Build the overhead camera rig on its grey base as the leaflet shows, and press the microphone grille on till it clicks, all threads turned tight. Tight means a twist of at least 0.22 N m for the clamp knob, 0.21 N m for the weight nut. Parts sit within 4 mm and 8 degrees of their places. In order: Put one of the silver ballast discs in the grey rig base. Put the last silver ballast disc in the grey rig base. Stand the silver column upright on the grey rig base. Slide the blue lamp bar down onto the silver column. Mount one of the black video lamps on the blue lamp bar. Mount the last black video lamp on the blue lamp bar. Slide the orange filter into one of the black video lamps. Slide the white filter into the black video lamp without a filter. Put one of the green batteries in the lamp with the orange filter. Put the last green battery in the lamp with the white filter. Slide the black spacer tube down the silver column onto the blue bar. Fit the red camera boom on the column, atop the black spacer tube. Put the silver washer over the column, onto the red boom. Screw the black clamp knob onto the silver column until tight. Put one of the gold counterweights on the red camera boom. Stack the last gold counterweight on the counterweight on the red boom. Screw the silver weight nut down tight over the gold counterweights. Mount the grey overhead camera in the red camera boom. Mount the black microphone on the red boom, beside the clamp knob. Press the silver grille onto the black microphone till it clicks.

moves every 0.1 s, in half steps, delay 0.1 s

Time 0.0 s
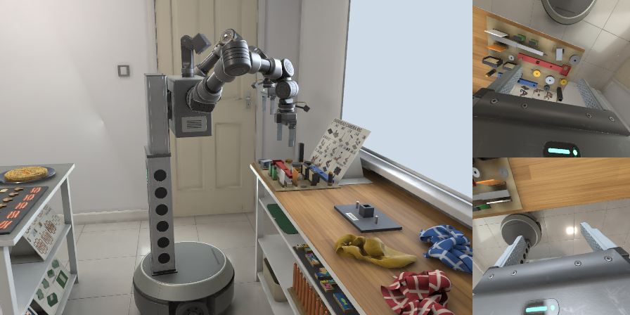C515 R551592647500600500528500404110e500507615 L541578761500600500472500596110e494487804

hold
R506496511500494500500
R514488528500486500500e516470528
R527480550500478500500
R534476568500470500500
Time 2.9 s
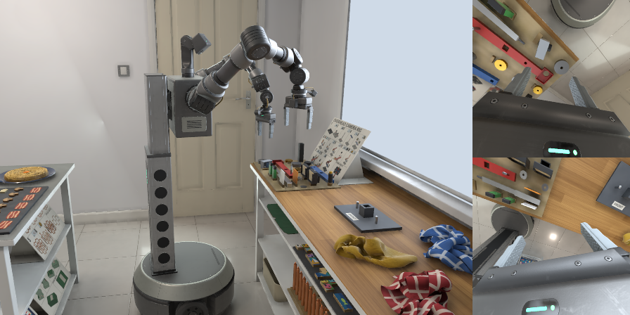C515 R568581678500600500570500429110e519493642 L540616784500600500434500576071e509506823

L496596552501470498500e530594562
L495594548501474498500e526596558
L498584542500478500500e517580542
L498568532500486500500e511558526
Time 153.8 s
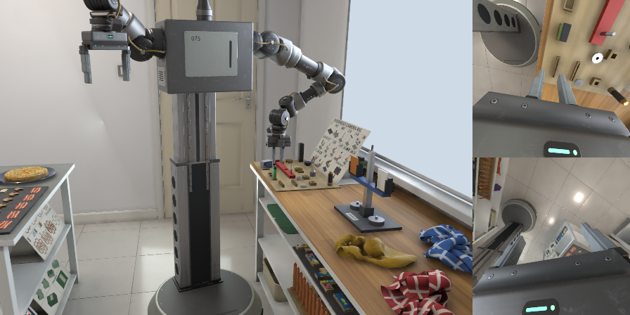C515 R413521523500600500439500421110e371434567 L549630709499600501598500519026e608534717

L497506575
L502508548
L503510525
L502508510
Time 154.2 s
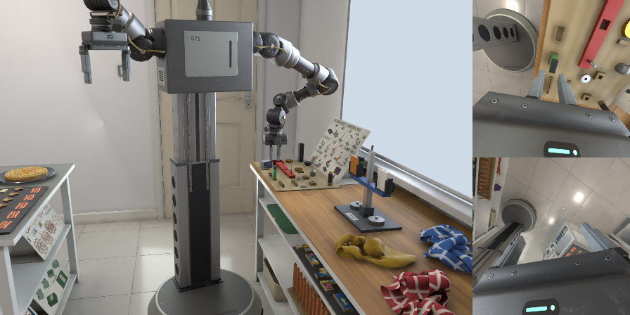C515 R413521523500600500439500421110e371434567 L548631722500600500598500518026e606534722

hold
hold
hold
L499522497501502498500
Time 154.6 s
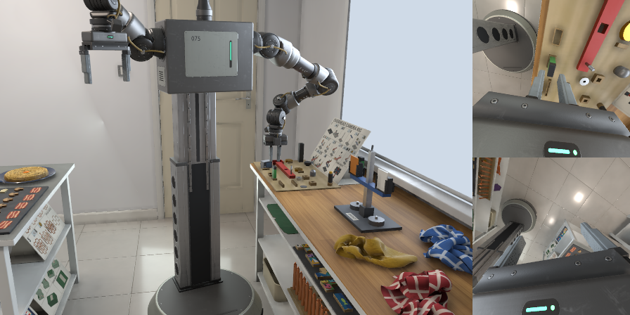C515 R414522523500600500439500421110e371434567 L548632723500600500598500518026e606535722

L499544497
L501552498
L502544501
L500526500
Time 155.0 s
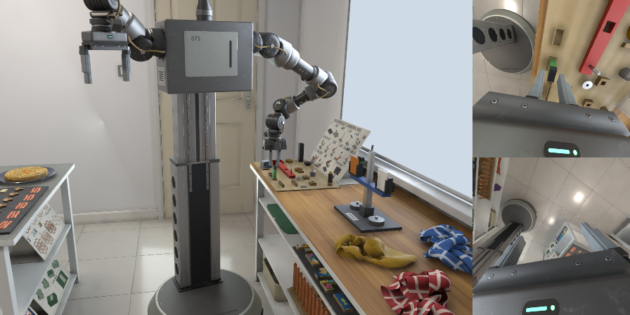C515 R414522523500600500439500421110e371434567 L548640723501600500598499517026e604540720

L498510499
hold
L500500500500500500495
hold
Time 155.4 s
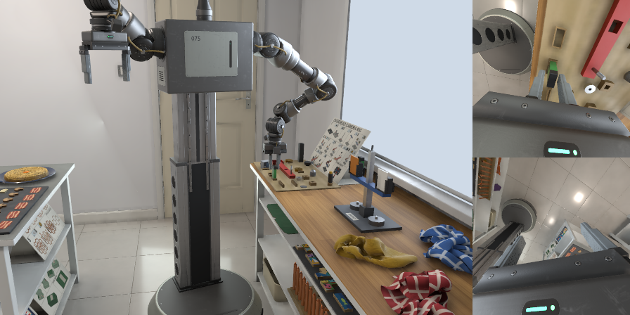C515 R414521523500600500439500421110e371434567 L548643723501600500598499518026e603541719

hold
hold
L500500500500500500479
hold
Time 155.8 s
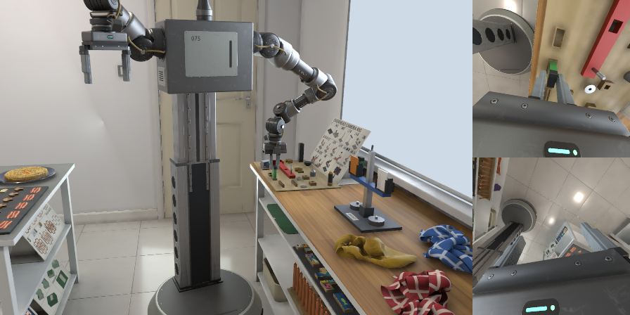C515 R414522523500600500439500421110e371434567 L548642723500600500598499517015e604540719

hold
hold
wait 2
L501476498
L500454496
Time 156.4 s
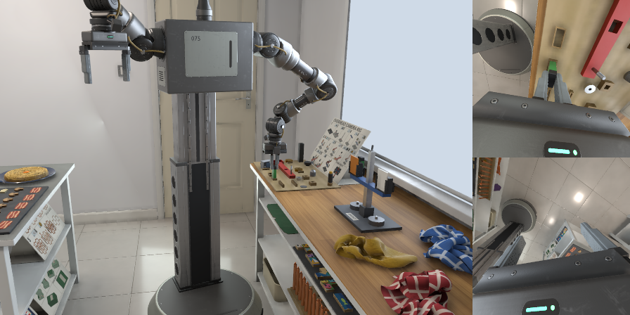C515 R414522523500600500439500421110e371434567 L548641723500600500598500517013e604540720

L502448486
L504454469
L511464442
L517474418
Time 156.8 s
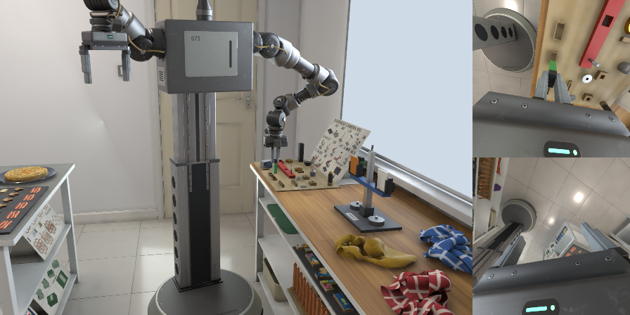C515 R413521523500600500439500421110e371434567 L549632718501600500598499518013e606535721

L520486400
L524492391
L526494392e537476433
L528494395499500502500e536478419
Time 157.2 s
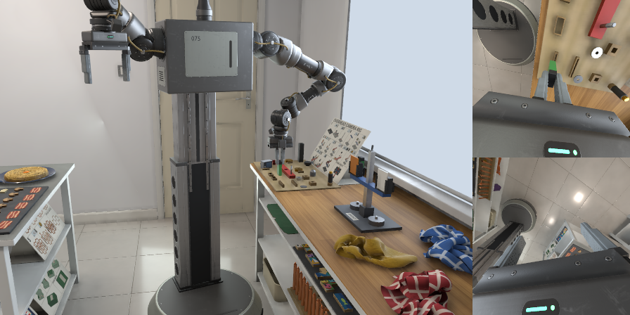C515 R414521523500600500439500421110e371434567 L553630695501600500598499517013e613529711

L531494400
L533494399
L538492399
L544490395
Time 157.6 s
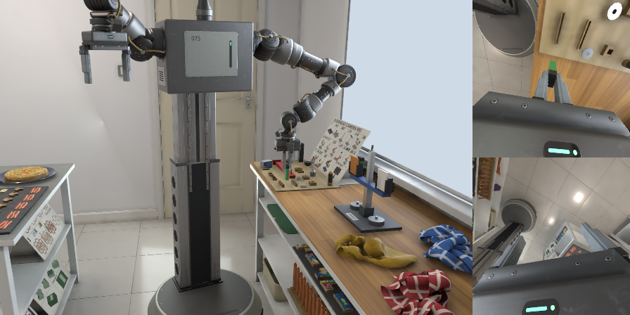C515 R414522523500600500439500421110e371434567 L560628675500600499599501517013e618527693

L548486394
L547484396e509478406
L547480398
L548476399
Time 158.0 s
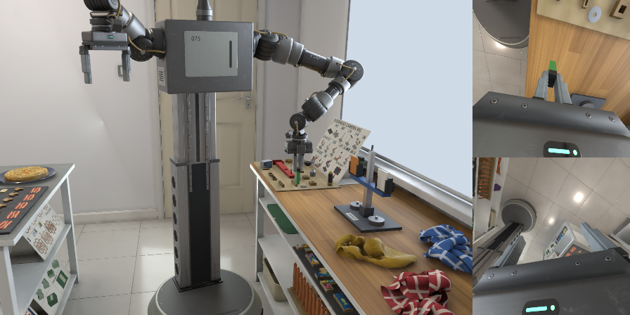C515 R414522523500600500439500421110e371434567 L569625654500600499598500517013e621523675

L550470400501500498500
L553466403
L554460406
L557456409
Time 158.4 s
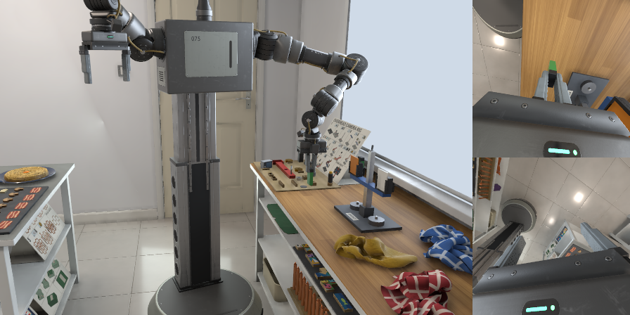C515 R414522523500600500439500421110e371434567 L580618634500600500598500517013e621516666

L558454413e502458464
L559452416
L561448417
L562444419
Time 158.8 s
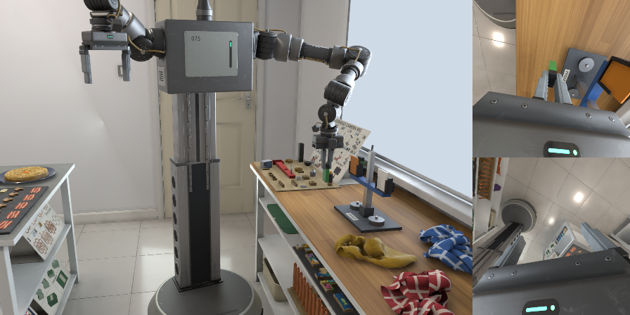C515 R414522523500600500439500421110e371434567 L592608616500600500599500517013e622508660

L566440425
L567436428498500499500
L570434431e496458472
L568434435e493456469
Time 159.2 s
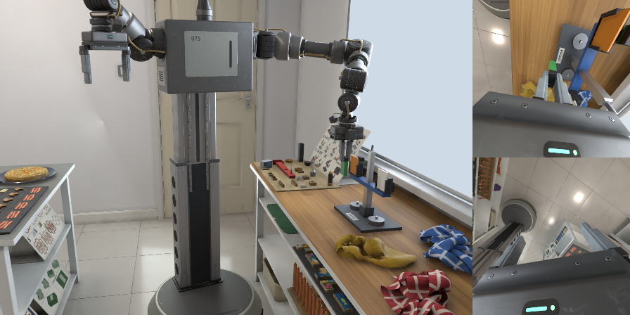C515 R414522523500600500439500421110e371434567 L603597603500600499599500517013e622503656

L571432439499500497500
L572432441e491454464
L576436447498498499500e487454464
L579442451e483458458
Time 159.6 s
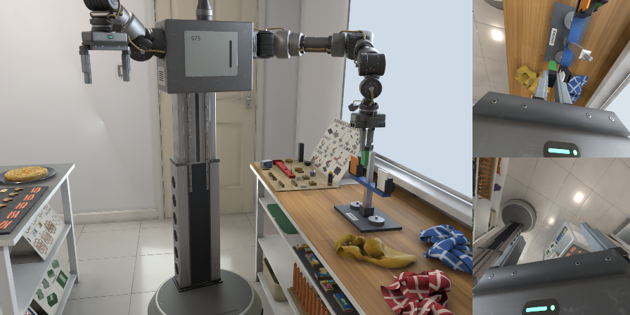C515 R413522523500600500439500421110e371434567 L620582590500600498598500518013e619492647

L571460460498500499500
L560480471
L546508482
L535528489
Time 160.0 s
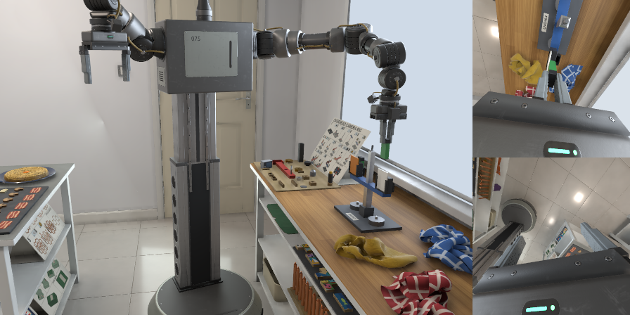C515 R413522523500600500439500421110e371434567 L631577583500600498598500517013e617489642

L523542492
L512548496
L504540500
L500526500
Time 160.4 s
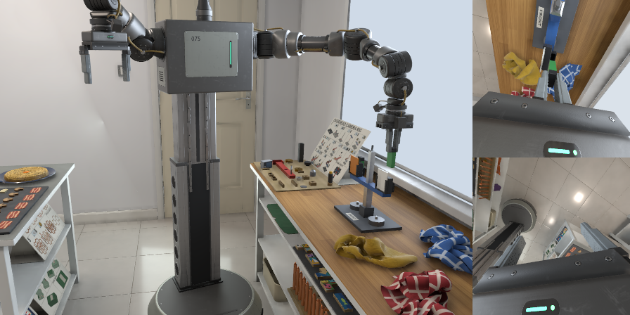C515 R414522523500600500439500421110e371434567 L636586582501600498598500518013e614495637

L500512500
hold
hold
L501506503
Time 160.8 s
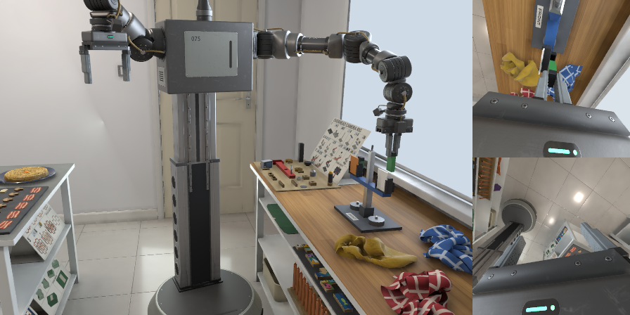C515 R414522523500600500439500421110e371434567 L636588582501600498598500517013e614496636

L504514506502500501500
L504520506
L504518502
L500520500
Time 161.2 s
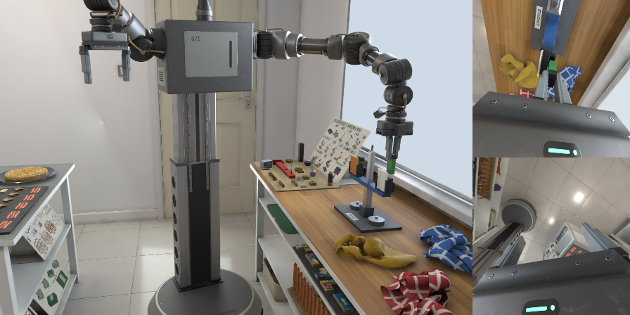C515 R414522523500600500439500421110e371434567 L637591583500600498598500517013e614498636

L498524499
L496530498
L496532498
L496528498
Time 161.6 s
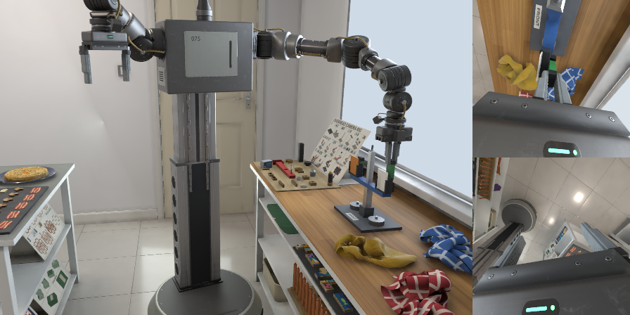C515 R413522523500600500439500421110e371434567 L636597582500600498598500517013e613502634

L498522499
L498518499
L499518502
L499512502
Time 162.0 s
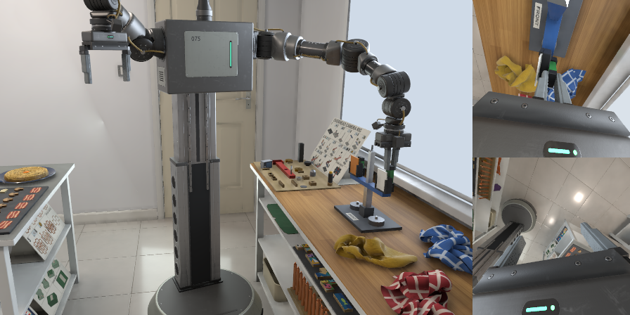C515 R414522523500600500439500421110e371434567 L636601582500600498598500517013e612505633

hold
hold
hold
hold
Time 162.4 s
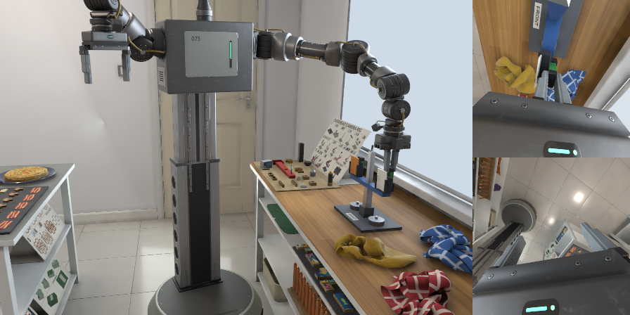C515 R414522523500600500439500421110e371434567 L636602582500600498598500517013e612505633

L500512500
L500524500
L500522500
hold
hold
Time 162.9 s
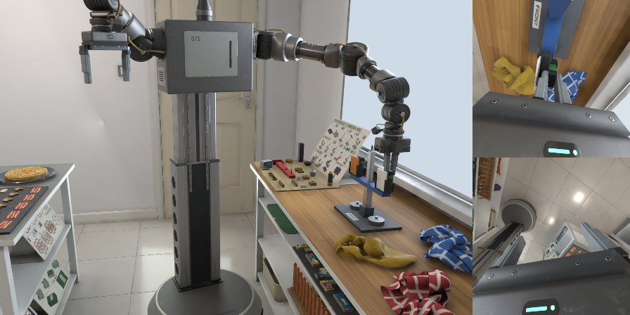C515 R414522523500600500439500421110e371434567 L636606582500600498598500517013e611508632

hold
hold
hold
hold
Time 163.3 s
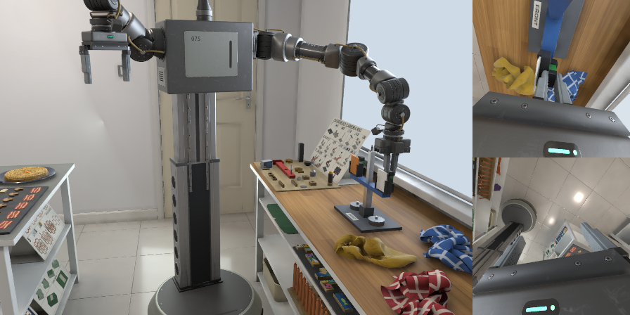C515 R413522523500600500439500421110e371434567 L636606582500600498598500517013e611508632

L500500500500500500510
hold
hold
hold
hold
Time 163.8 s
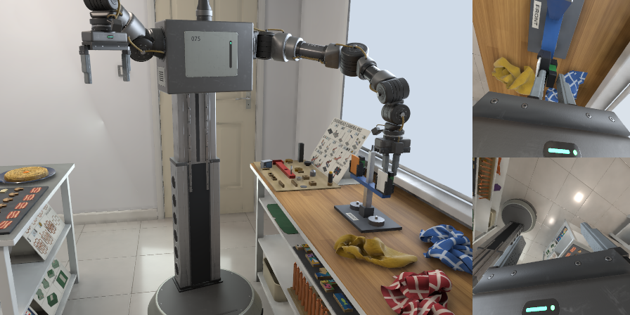C515 R414522523500600500439500421110e371434567 L636606582500600498598500517023e611508632

hold
hold
L500476500
L500450500
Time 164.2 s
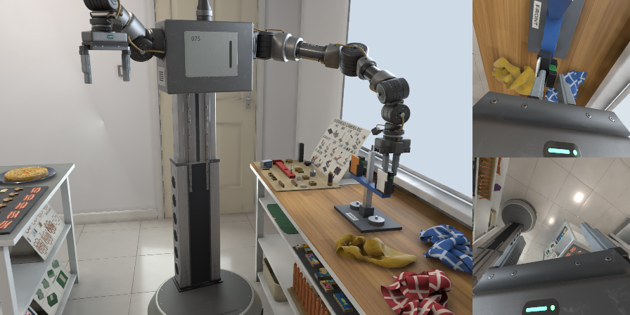C515 R414522523500600500439500421110e371434567 L636605582500600498598500517023e611508632

L500438500e512454512
L499446502
L499462502
L500478500
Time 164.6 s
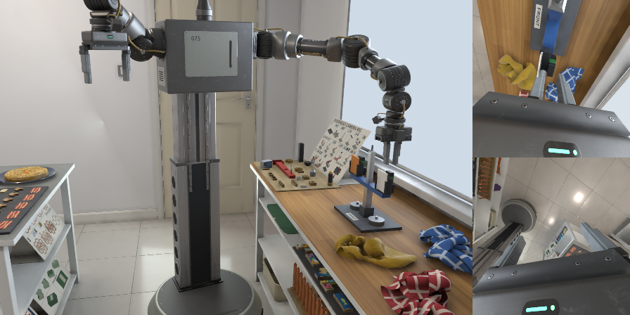C515 R413521523500600500439500421110e371434567 L636594582501600498598500517023e613500635

L500492500
hold
hold
L500498500
hold
